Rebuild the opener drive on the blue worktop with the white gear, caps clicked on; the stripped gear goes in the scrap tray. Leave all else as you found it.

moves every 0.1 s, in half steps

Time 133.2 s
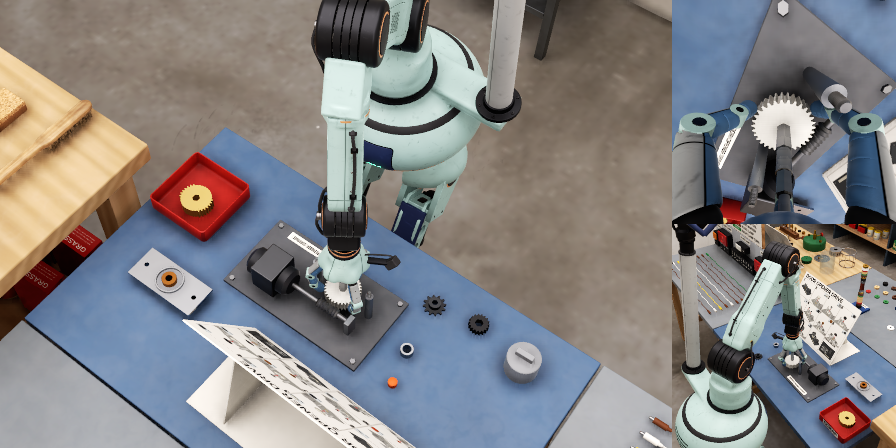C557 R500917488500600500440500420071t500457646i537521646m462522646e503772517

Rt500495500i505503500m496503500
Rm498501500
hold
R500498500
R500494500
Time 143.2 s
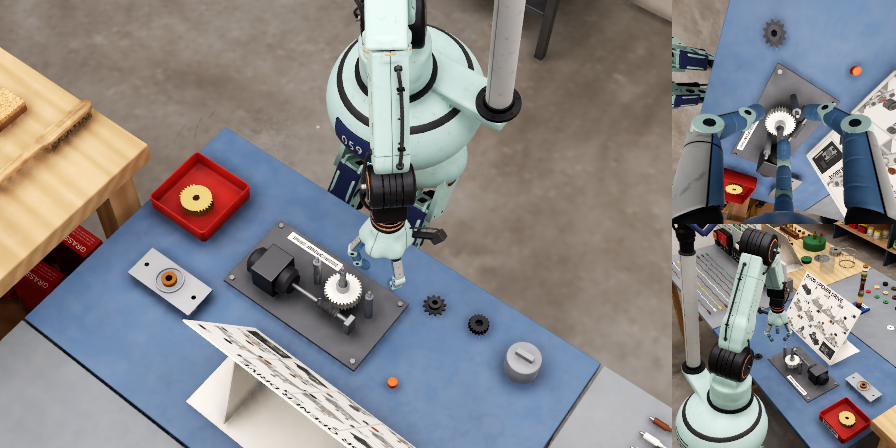C557 R521888483499600500440500420050t500467646i529517646m471516646e516755534

R603500478
R604502478
R604504478
R600506479
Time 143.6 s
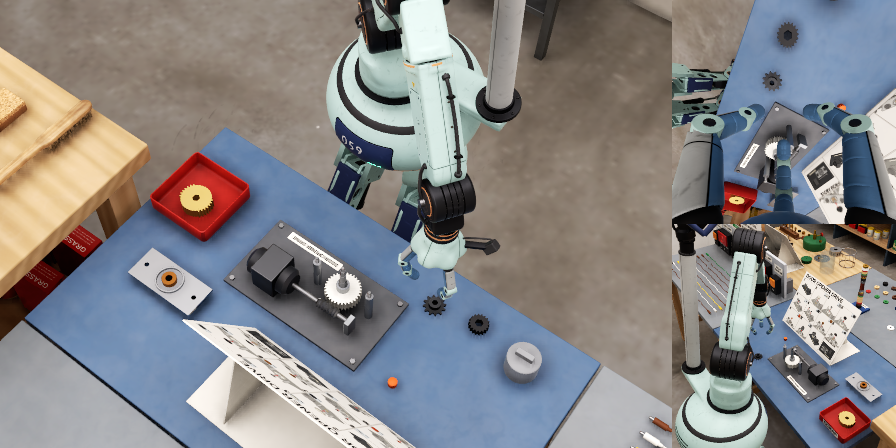C557 R543889478499600500440500420050t500467646i529517646m471516646e527758530

R596522479
R589542481
R566566484
R544584489
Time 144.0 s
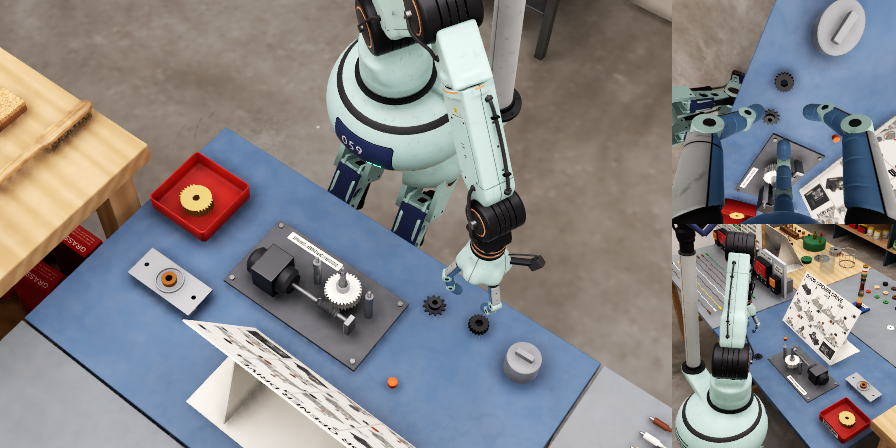C557 R561897474499600500440500420051t500467646i529517646m471516646e537766522

R523594495
R509590499
R500568500
R497546501
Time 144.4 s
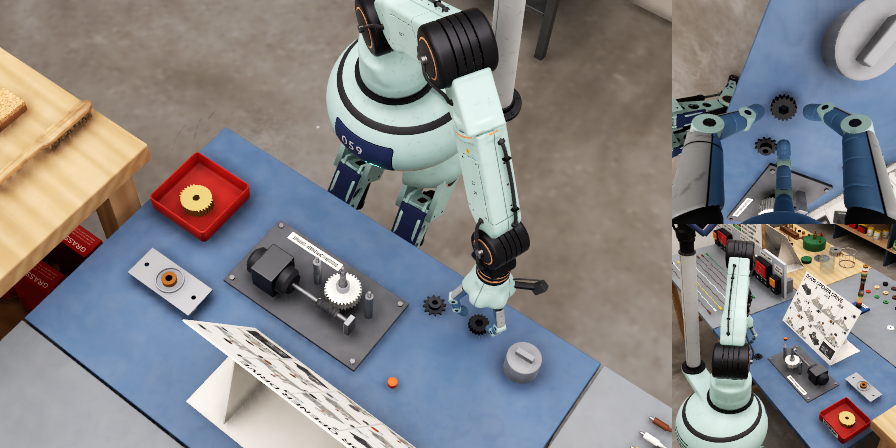C557 R564915473500600500440500420051t500467646i529517646m471516646e543778512

R497524501
hold
R500500500
R500500500
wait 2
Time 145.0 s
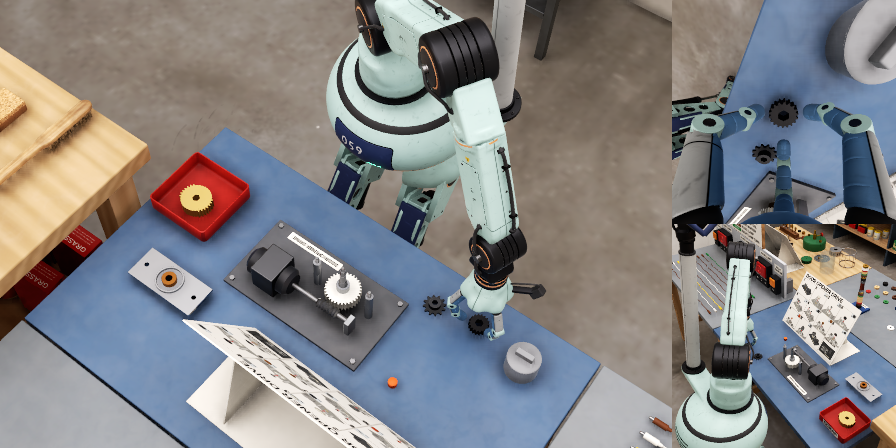C557 R564918474500600500440500420051t500467646i529517646m471516646e543780510

R500512500
R500524500t500505500i496498500m504498500
R500528500
R500524500i496498500
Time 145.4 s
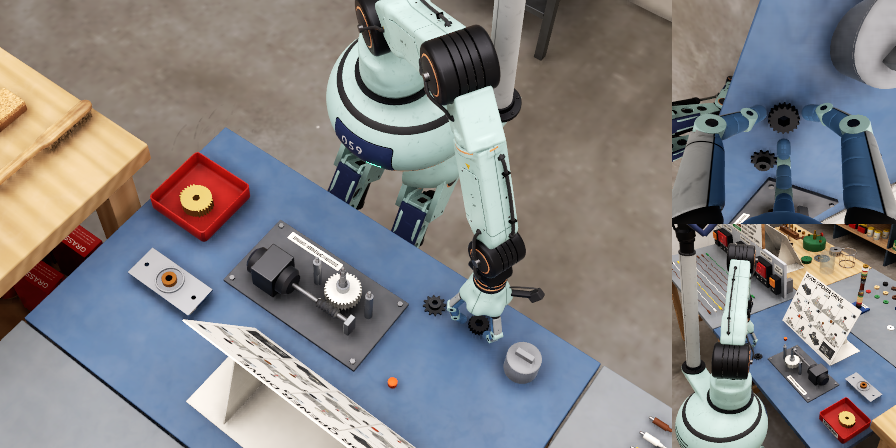C557 R564923474500600500440500420045t500470646i526515646m473515646e544783509

R500514500t500505500i496498500m504498500
R500506500500498500500t500504500i496498500
Ri497498500m503498500
Ri497498499
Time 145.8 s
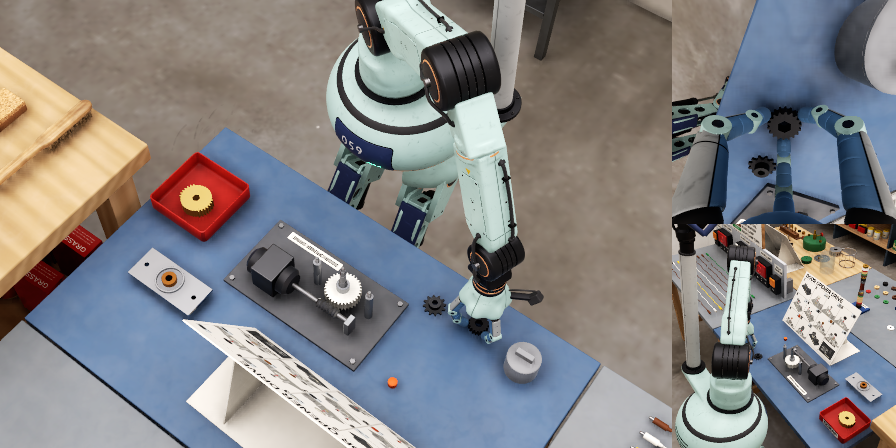C557 R564924474500600500440500420037t500474647i523514647m477513646e544785508

R500496500t500505498i494496497m506497498
R500478500t500508497i490494496m510495496
R500456500i490494496m510495496
R499430502
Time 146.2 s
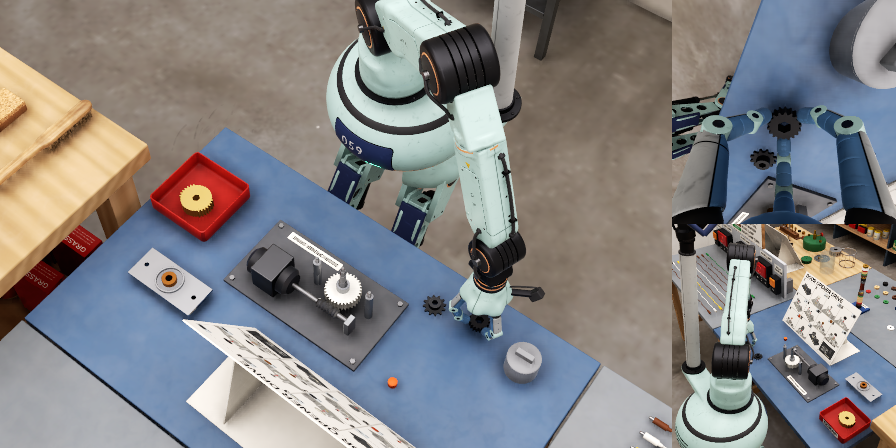C557 R564920473500600500440500420034t500476646i522513646m478513646e543781510

R499412502
R493400502m509495496
R482400502
R459412507
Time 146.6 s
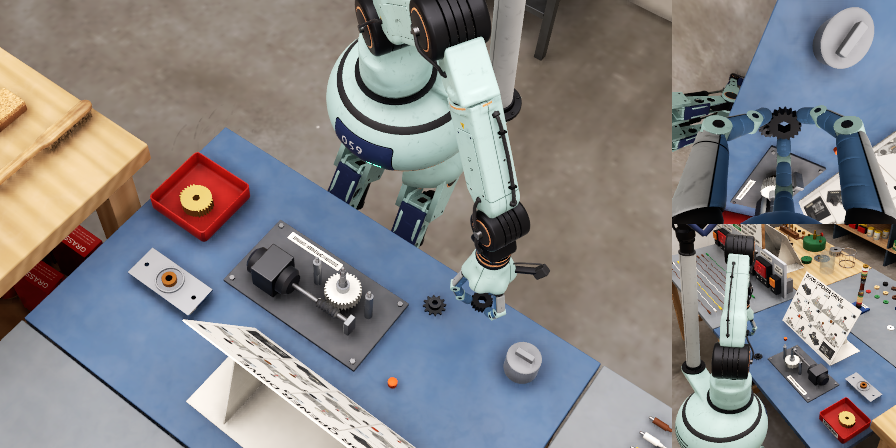C557 R562899474500600499440500420034t500475646i522512646m478512646e538767520

R437426512
R416452518
R404476521
R398492521
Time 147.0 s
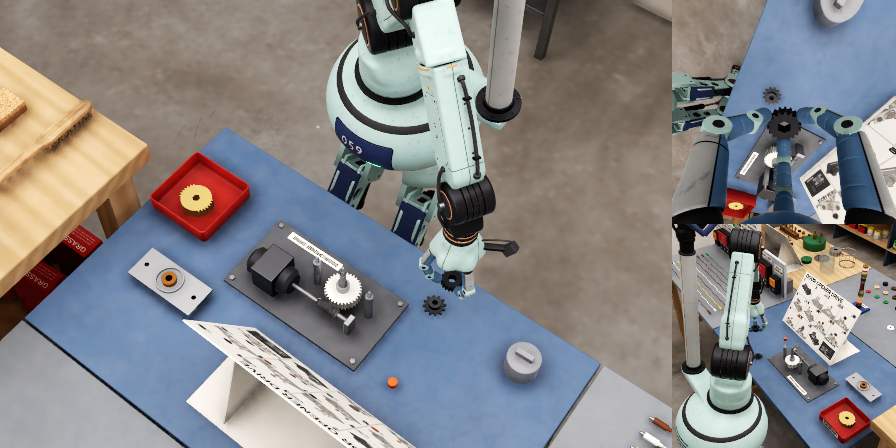C557 R546888478500600500440500420034t500475646i522512646m478512646e527758530

R396498522
R396500522501502503500
R396500522
R395500524
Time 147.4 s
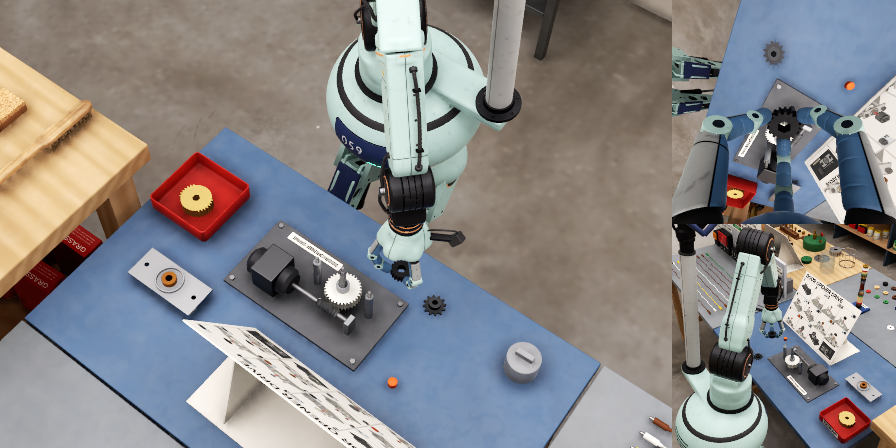C557 R523888483500600500440500420034t500475646i522512646m478512646e517755534

R397500522
R405502519
R421504516
R447514512
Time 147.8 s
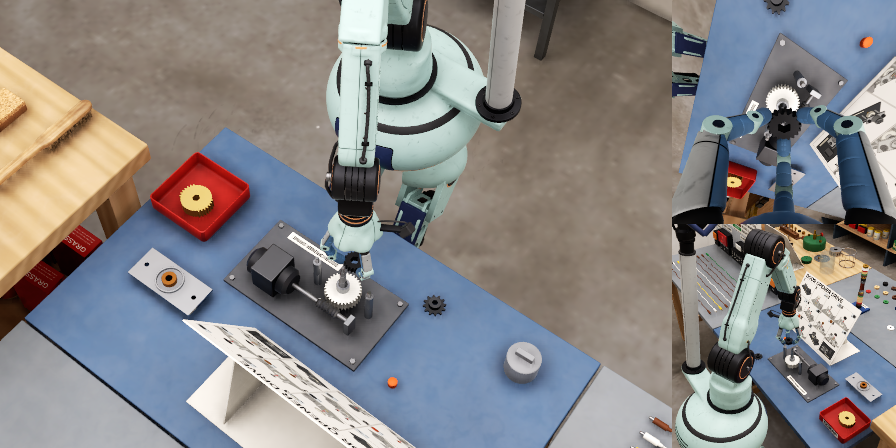C557 R503888487501600500440501420034t500475646i522512646m478512646e509754537

R475522506
R491516501
R496508499
hold
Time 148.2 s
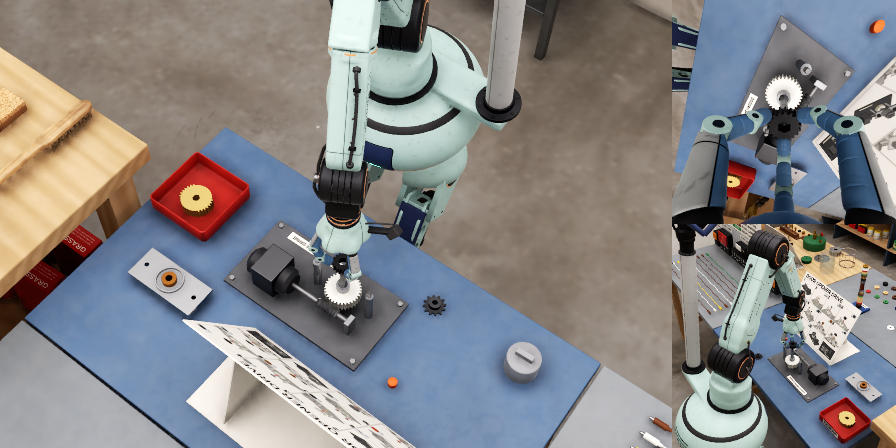C557 R499891488500600500440500420034t500475646i522512646m478512646e507756535

hold
hold
R502508501
R502520501
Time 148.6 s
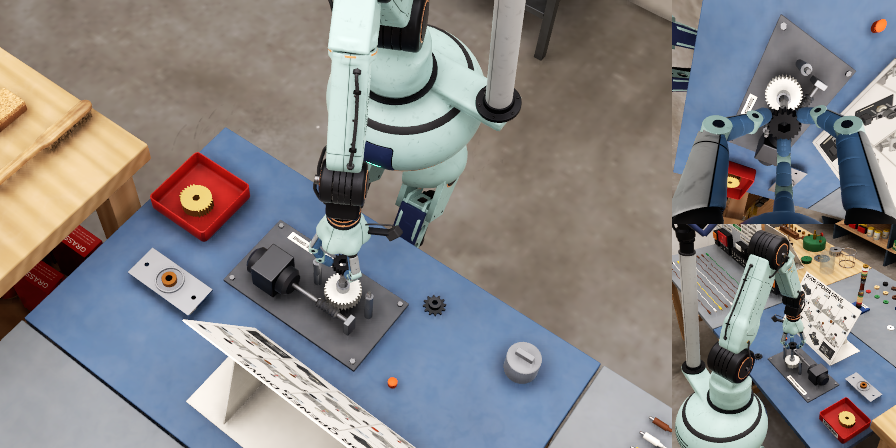C557 R500893488500600500440500420034t500475646i522512646m478512646e507756534

R500530500
R500534500
R500536500
R500536500
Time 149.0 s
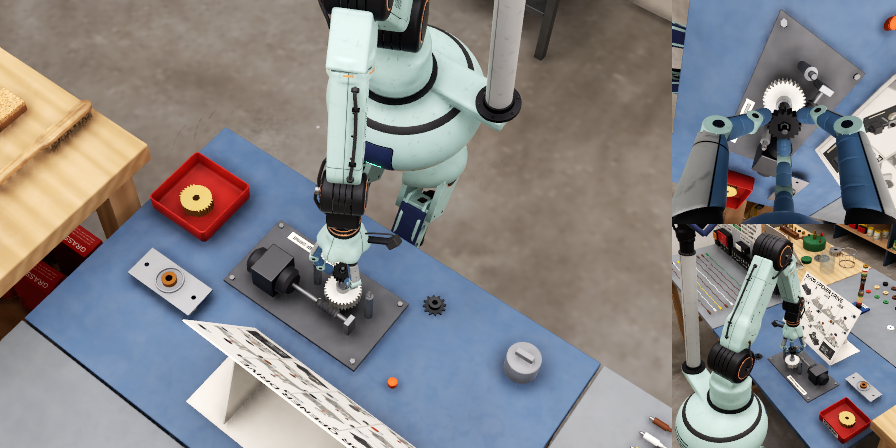C557 R500900488500600501440500420034t500475646i522512646m478512646e506760529

R500536500
R500536500
R500532500
R500526500
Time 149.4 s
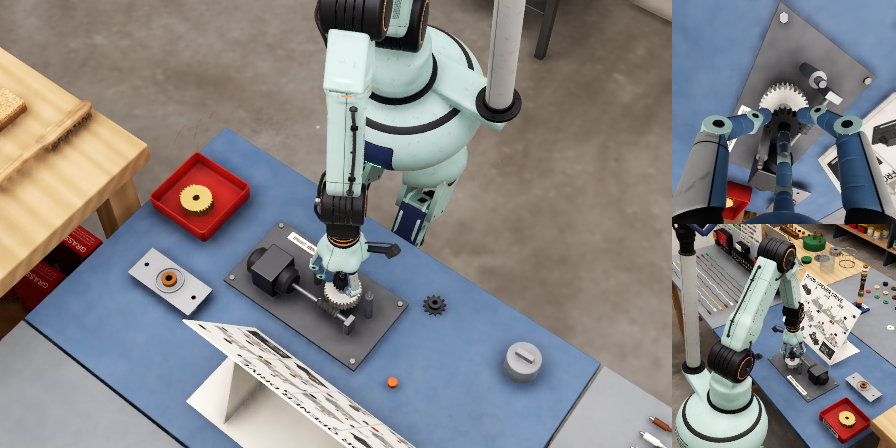C557 R500907488500600501440500420034t500475646i522512646m478512646e504765524

R500516500
hold
hold
Rt500506498i493497498m506495498
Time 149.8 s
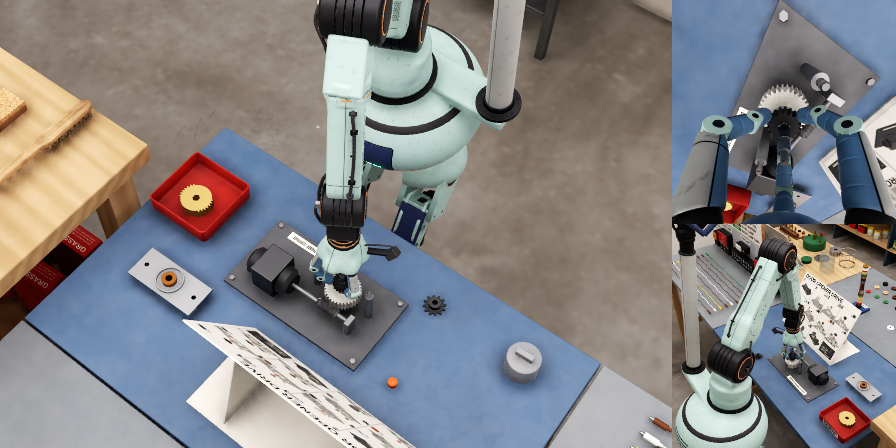C557 R499909488500600500440500420034t500475646i522512646m478512646e504766522

Rt500502499i498499499m502498499
Rt500499500i501500500m499501500
Rt500497500i503501500m498502500
Rt500495500i504502500m496503500
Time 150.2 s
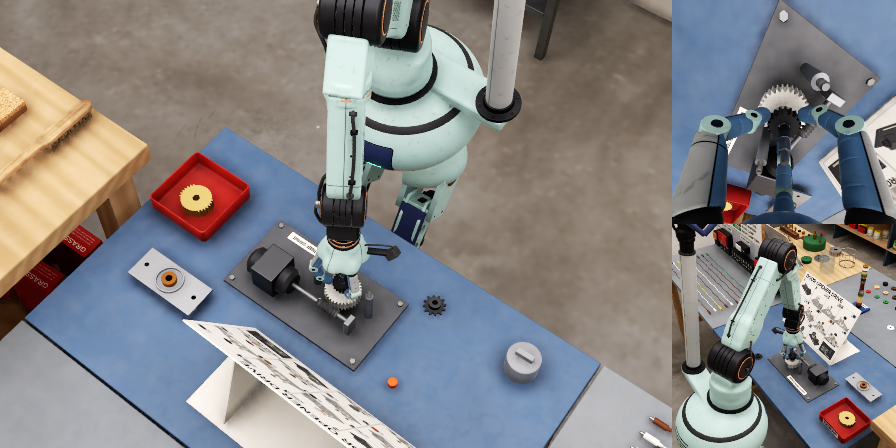C557 R499909488500600500440500420038t500473646i524513646m476513646e504766522

hold
Rt500496500i503502500
Rt500497500
R500498500i502501500
Rm499501500
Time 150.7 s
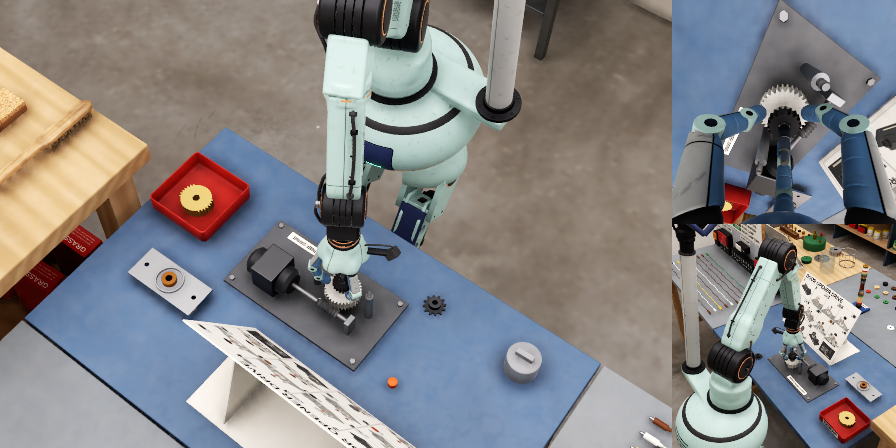C557 R499908488500600500440500420047t500468646i527515646m473515646e504766522

R500494500m499501501
R500476500
R500456500
R500434500
